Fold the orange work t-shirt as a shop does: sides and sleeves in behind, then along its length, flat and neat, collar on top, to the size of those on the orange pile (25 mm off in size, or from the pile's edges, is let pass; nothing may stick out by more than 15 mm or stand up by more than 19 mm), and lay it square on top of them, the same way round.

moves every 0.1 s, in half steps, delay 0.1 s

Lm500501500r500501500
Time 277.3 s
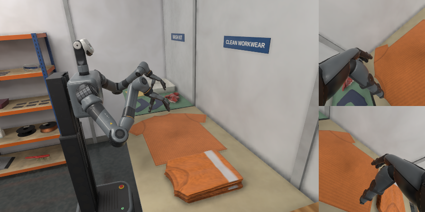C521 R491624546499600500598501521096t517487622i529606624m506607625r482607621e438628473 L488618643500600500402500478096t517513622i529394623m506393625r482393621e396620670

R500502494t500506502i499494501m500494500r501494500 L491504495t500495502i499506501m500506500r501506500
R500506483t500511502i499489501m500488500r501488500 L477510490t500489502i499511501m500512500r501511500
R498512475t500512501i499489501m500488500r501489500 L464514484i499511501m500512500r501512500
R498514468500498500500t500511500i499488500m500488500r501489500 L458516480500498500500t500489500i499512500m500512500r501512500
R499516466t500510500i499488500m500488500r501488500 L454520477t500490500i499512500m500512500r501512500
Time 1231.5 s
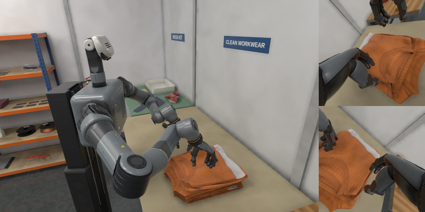C521 R539647436483599495595517526050t517514624i527580624m506580624r484580621e477586353 L524655482490599500405490529040t517482623i526425624m506425624r485425621e471613573

L496520491496534495500
L495520493496534495500
L496520495496534495500
L496520495496534495500
L496520495497532497500
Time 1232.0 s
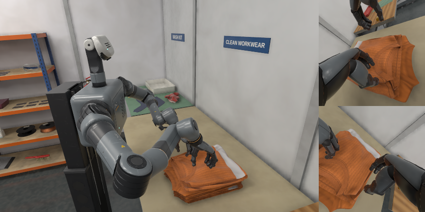C521 R539647436483599495595517526050t517514624i527580624m506580624r484580621e477586353 L523661480494600500419495558040t517482623i526425624m506425624r485425621e469610577

L498520494499532496500
L499520496498532494500
L497520497496530495500
L497518499497528497500
L500516500499526496500
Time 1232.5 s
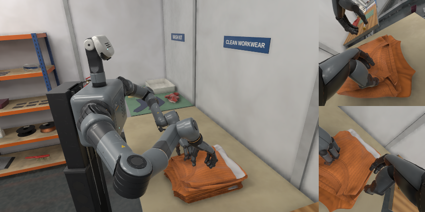C521 R539647436483599495595517526050t517514624i527580624m506580624r484580621e477586353 L523667479499600499442500581040t517482623i526425624m506425624r485425621e470605579

L499514498499526496500
L497514499497524497500
L500514500497520497500
L500512500499516498500
hold
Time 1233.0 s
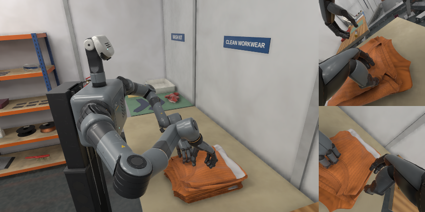C521 R539647436483599495595517526050t517514624i527580624m506580624r484580621e477586353 L523670478501600497459503591040t517482623i526425624m506425624r485425621e472602579

L498502501500502500500
L498500501
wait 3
L500502500
L500504500
L500504500
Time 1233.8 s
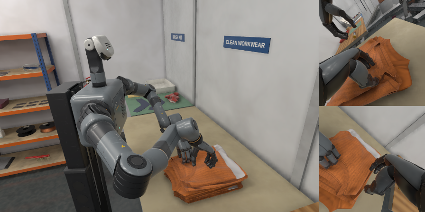C521 R539647436483599495595517526050t517514624i527580624m506580624r484580621e477586353 L523671478501600497461503592040t517481623i526425624m506425624r485425621e473602579

L500504500
L500504500
L500506500
hold
L500504500
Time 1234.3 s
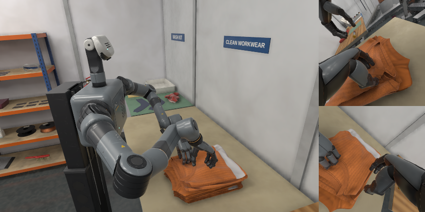C521 R539647436483599495595517526050t517514624i527580624m506580624r484580621e477586353 L523672478502600497461503592040t517481623i526425624m506425624r485425621e473602578

L500506500
L498506501m500499500
L498506501
L500500500
hold
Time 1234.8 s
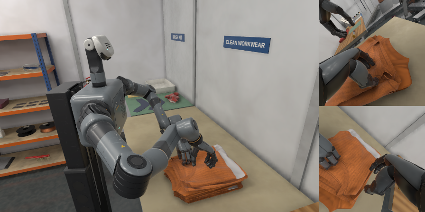C521 R539647436483599495595517526050t517514624i527580624m506580624r484580621e477586353 L523673478502600497461503592040t517481623i526425624m506425624r485425621e473603578

hold
L500500500
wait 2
L501502497497502499500t500497500i500503500m500504500r500504500
L502502495496502500500t500495500i500504500m500505500r500505500
L502502495496502500500i500504500r500505500
L502502495497500499500t500496500i500504500m500505500r500505500
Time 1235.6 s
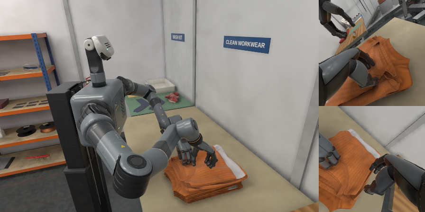C521 R539647436483599495595517526050t517514624i527580624m506580624r484580621e477586353 L523673478502600496462504592035t517480623i526428624m506428624r485428621e473603578

L502502495497500499500t500496500i500504500m500505500r500505500
L502502495497500499500t500496500i500504500m500505500r500505500
L501502493496500500500t500495500i500504500m500505500r500505500
L501502493495500498500t500494500i500504500m500505500r500505500
L502502495t501494500i500504500m500505500r500505500
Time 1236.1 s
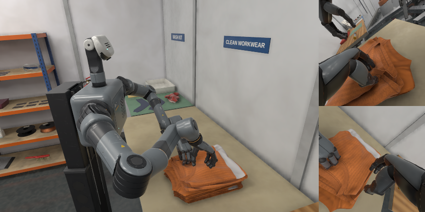C521 R539647436484599495595517526050t517514624i527580624m506580624r484580621e477586353 L523673476502600493462508592025t516477624i525434624m506436625r486436621e473604578

L504502494497500499500t501493499i500504500m500505500r500505500
L503502492496500500500t501498499i500504500m500505500r500505500
L503502492495500498500i500505500m500505500r500505500
L504502494495500498500i500505500m500505500r500505500
L502502495t500499500i500505500m500505500r500505500
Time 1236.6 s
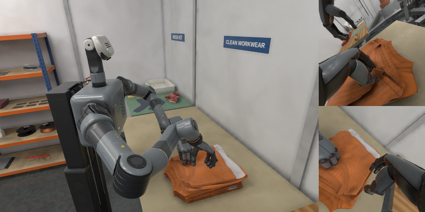C521 R539647436483599495595517526050t517514624i527580624m506580624r484580621e477586353 L524673475504599490462511592017t517475624i525440625m506443625r487443621e473605578

L501502497497500499500i500505500m500505500r500506500
Li500505500m500506500r501506500
Li499505500m500506500
Li499506500r500503499
L502504499t500494499i500504499m500501499
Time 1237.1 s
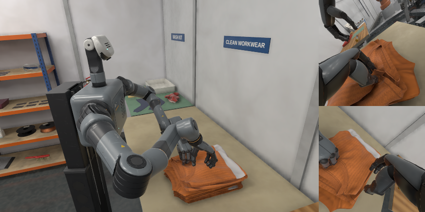C521 R539647436484599495595517526050t517514624i527580624m506580624r484580621e477586353 L524673474505599489463512592011t516477624i524448625m506451625r487451622e472605577

Lt501490499m500502499
Lt501485497i500504498m500503498
Lt501484497i500503499m500504498
hold
hold
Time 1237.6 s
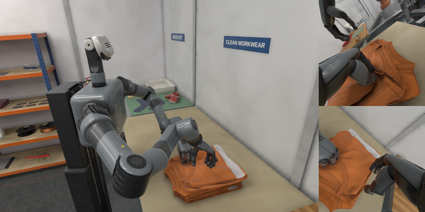C521 R539647436484599495595517526050t517514624i527580624m506580624r484580621e477586353 L524673474505599489463512592002t516472624i523454623m506453624r487452621e472605577

Lt501486497i500505498
hold
L500502500
L502496499t501486496i499507497
L502492499497500499500
L501486497
L499482498497498499500
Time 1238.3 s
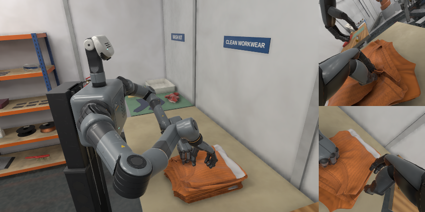C521 R539647436483599495595517526050t517514624i527580624m506580624r484580621e477586353 L524672474505599488463513592002t517470624i524451624m506452625r487452621e472605578

L500480496497498499500
L500480496495500498500
L501478493
L501476493497500499500
L501476491495500498500
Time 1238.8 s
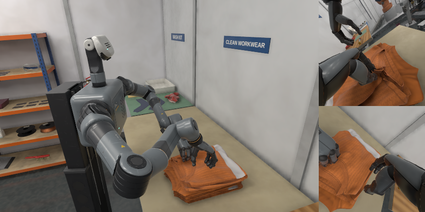C521 R539647436483599495595517526050t517514624i527580624m506580624r484580621e477586353 L525667473506599485462517591002t517470624i524451624m506452625r487452621e472604579

L501478491
L501478491497500499500
L501478491496500500500
L501478491495500498500
L503480490
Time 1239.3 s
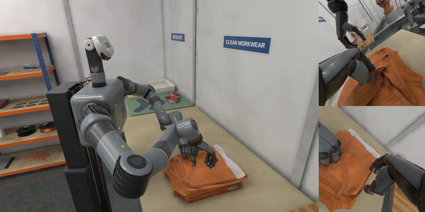C521 R539647436483599495595517526050t517514624i527580624m506580624r484580621e477586353 L525660470508598480462521590002t517470624i524451624m506452625r487452621e472602579

L501482491497500499500
L501484491496500500500
L501486493
L501488493497500499500
hold
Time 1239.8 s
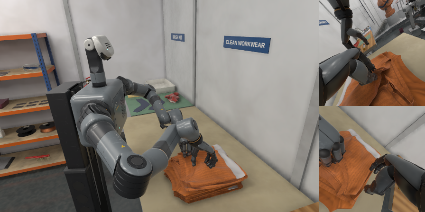C521 R539647436483599495595517526050t517514624i527580624m506580624r484580621e477586353 L525655467509597478463524590002t517470624i524451624m506452625r487452621e473602579

L499498498
hold
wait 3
L500504496502500499500
L501508491504500500500
L499510487505500502500
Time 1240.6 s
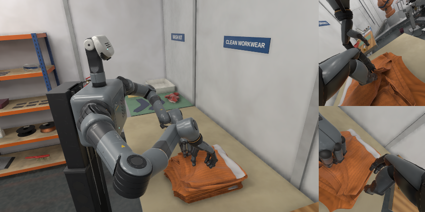C521 R539647436483599495595517526050t517514624i527580624m506580624r484580621e477586353 L526656466509597479463523590002t517470624i524451624m506452625r487452621e474603578

L499512487507500501500
L501516487507500501500
L501518487508500503500
L500518489508500503500
L500520489508500503500
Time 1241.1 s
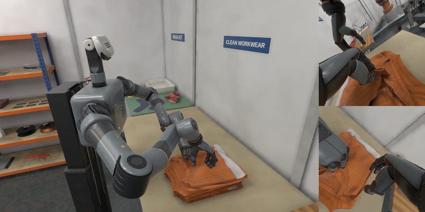C521 R539647436483599495595517526050t517514624i527580624m506580624r484580621e477586353 L526660463507599485462517591002t517470624i524451624m506452625r487452621e477606574

L500520489508500503500
L501520491507500501500
L500518494507500501500
L500518494505500502500
L500516496505500502500
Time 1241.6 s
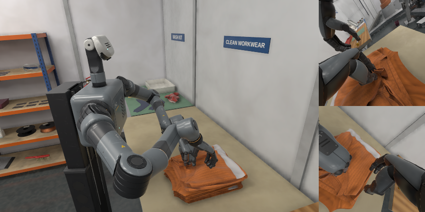C521 R539647436483599495595517526050t517514624i527580624m506580624r484580621e477586353 L526666461504600492462509592002t517470624i524451624m506452625r487452621e480609569

L500512496505500502500
L499506498
hold
hold
L500500500
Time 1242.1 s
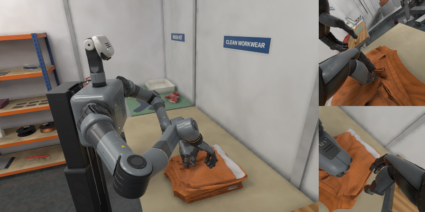C521 R539647436483599495595517526050t517514624i527580624m506580624r484580621e477586353 L526667461503600494462507592002t517470624i524451624m506452625r487452621e481610568

hold
Lt501493498i500499500m500496500r499493501
Lt500504500i501486502m500487501r499485501
L500500500503500501500t500512500i502479501m500477500r498476502
Lt500515501i502478500r498483500
L500498500t500510500i501485499m500485499r499491499
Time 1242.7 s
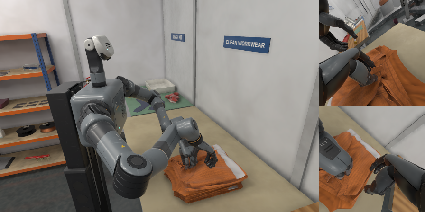C521 R539647436483599495595517526050t517514624i527580624m506580624r484580621e477586353 L526667460502600495462506592025t517476624i525435626m506435625r486433622e481610567

L500496500t500504500r499493499
L500496500503500501500m500496500
L501494502
L501490502r500499500
L500484504
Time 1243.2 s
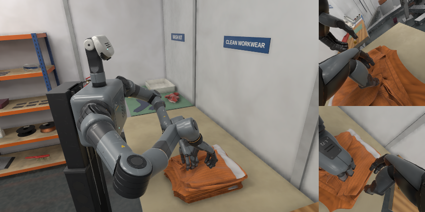C521 R539647436483599495595517526050t517514624i527580624m506580624r484580621e477586353 L526666461502600496462504592042t517483624i526424625m506424625r485424621e482609567

L499480507
L497480510
L497480510
L499480507501500502500
L499480507501498502500
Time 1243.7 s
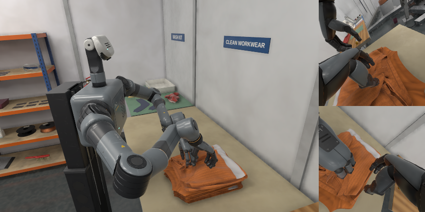C521 R539647436483599495595517526050t517514624i527580624m506580624r484580621e477586353 L525661463502600496462504592042t517483624i526424625m506424625r485424621e482606569

L500482511503496501500
L499484518503496501500
L498486522503496501500
L498492527503494501500
L500496528503494501500
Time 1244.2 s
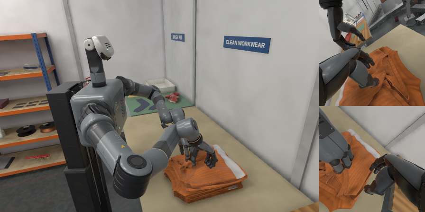C521 R539647436483599495595517526050t517514624i527580624m506580624r484580621e477586353 L525657467501600498458502591042t517483624i526424625m506424625r485424621e481603572

L502502525503496501500
L499504520503496501500
L500502511
hold
L500500500
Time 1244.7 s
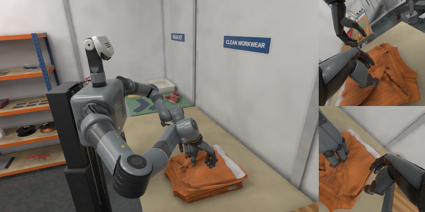C521 R539647436483599495595517526050t517514624i527580624m506580624r484580621e477586353 L525657472500600500455500589042t517483624i526424625m506424625r485424621e478601576

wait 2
L503504501497496499500
L505510502497490499500
L505514502497486499500
L505516502497484497500
L505518502497482497500
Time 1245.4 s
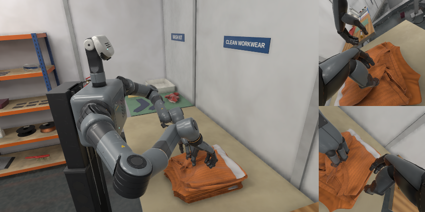C521 R539647436483599495595517526050t517514624i527580624m506580624r484580621e477586353 L526659473501600499449502586042t517483624i526424625m506424625r485424621e476603576

L505520502497480497500e484524498
L503522503497480497500
L503522501497480497500
L503522501497480497500
L500520500497480497500
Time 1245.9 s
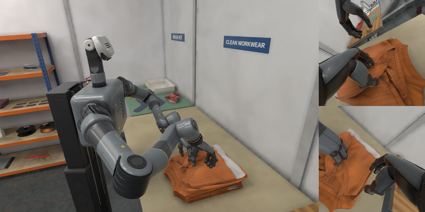C521 R539647436483599495595517526050t517514624i527580624m506580624r484580621e477587353 L528665473504600495433506574042t517483624i526424625m506424625r485424621e470612574

L500520500497480497500
L500518500497482497500
L500516500499486496500
L500514500499490496500
L500508500499494498500
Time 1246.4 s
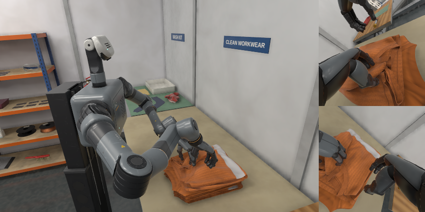C521 R539647436483599495595517526050t517514624i527580624m506580624r484580621e477587353 L528670473508599494422510562042t517483624i526424625m506424625r485424621e464620572

hold
L500500500
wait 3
L500502500
L500504500
L500504500
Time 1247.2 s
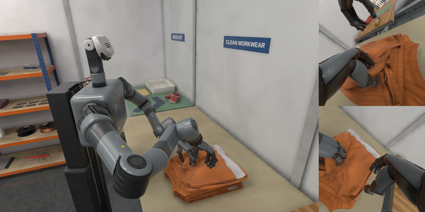C521 R539647436483599495595517526050t517514624i527580624m506580624r484580621e477587353 L528671473508599494421511561042t517483624i526424625m506424625r485424621e464620572

L500504500
L500506500
L498506501
L498506501
L500506500
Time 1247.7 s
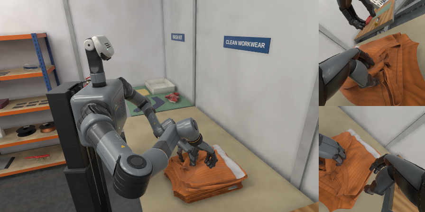C521 R539647436483599495595517526050t517514624i527580624m506580624r484580621e477587353 L528672473508599493421511561042t517483624i526424625m506424625r485424621e464621571

hold
L500504500
L500506500
L500506500
L498504501
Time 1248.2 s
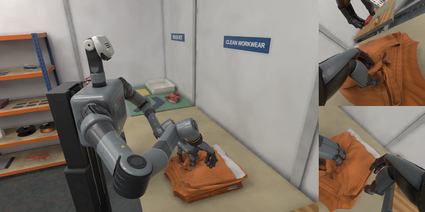C521 R539647436483599495595517526050t517514624i527580624m506580624r484580621e477587353 L528673473508599494421511561042t517483624i526424625m506424625r485424621e463621571

L500500500
hold
L500500500
Lt500499500
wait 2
L502498499508498510500t500495500i500505500m500504500r500505500
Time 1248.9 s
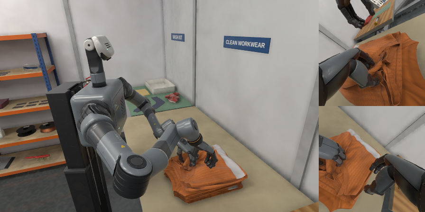C521 R539647436483599495595517526050t517514624i527580624m506580624r484580621e477587353 L528673473508599494421510561042t517482624i526424625m506424625r485424621e463621571

L504494499515498520500m500505500
L503494497510500515500t500495500i499506500m500505500r500506500
Lt500496500i499506500m500505500r501506500
Lt500496500i499506500m500505500r501506500
Lt500495500i499506500m500505500r501506500
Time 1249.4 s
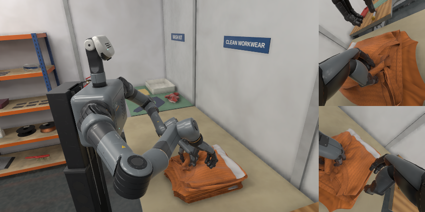C521 R539647436483598495595517526050t517514624i527580624m506580624r484580621e477587353 L528672473499600500420499561028t517476624i525432625m506431625r486432621e469619569

L502500499t500495500i499506500m500505500r501506500
Lt500495500i499507500m500505500r501506500
L505500496t500495500i499507500m500505500r501506500
L505500496499500498500t500495500i499507499m500505500r501506499
L503500497t500495500i499508499m500505500r501506499
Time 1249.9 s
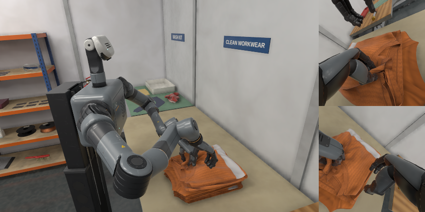C521 R539647436483599495595517526050t517514624i527580624m506580624r484580621e477587353 L529672473499600500420499561012t517469624i525442625m506439625r486441621e470619569

L504500499t500495500i499507500m500505500r501506500
L506500498t500494500i499506500m500505500
Lt500494500i499506499m500505500r500505500
L501500497t500492499m500506500r501506500
Lt500496499i500503499m500506499
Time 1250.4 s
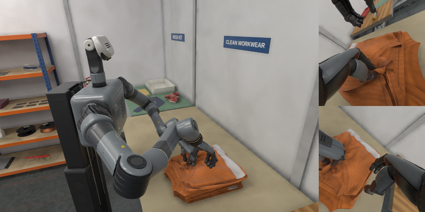C521 R539647436483599495595517526050t517514624i527580624m506580624r484580621e477587353 L530672472500600500420500561002t516465625i524448625m506445625r487449621e470620568

L500500500m500507499
Lt501490497i500506498m500503498r500501499
Lt502484495i499508497m500503497
Lt502480494i499510496m500504497
hold
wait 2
